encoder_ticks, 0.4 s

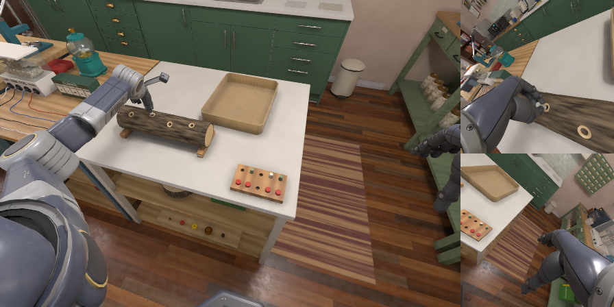R joints 72 90 -52 122 82 -98 46, 402 -258 364, 0 0 -100, 100 0 0, 96, tips 15 -12 123, 21 106 124, 4 106 125, -13 107 122, -28 104 102. L joints 51 75 -77 47 45 -55 44, 666 514 151, 8 2 -100, -77 -63 -8, 1, tips 15 -38 124, 25 -53 125, 6 -56 125, -10 -43 56, -22 -42 51. Torso joints 632. Camera 108 22 670, 62 18 -77, 27 -96 0
2865,3073,1462,3435,2984,932,2570,96,15,-12,123,21,106,124,4,106,125,-13,107,122,-28,104,102,2623,2896,1173,2588,2556,1426,2546,1,15,-38,124,25,-53,125,6,-56,125,-10,-43,56,-22,-42,51,632

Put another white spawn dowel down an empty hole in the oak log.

2865,3073,1462,3435,2984,932,2570,96,15,-12,123,21,106,124,4,106,125,-13,107,122,-28,104,102,2621,2883,1163,2591,2524,1441,2573,0,14,-50,119,23,-47,122,6,-49,122,-11,-42,56,-21,-41,51,632
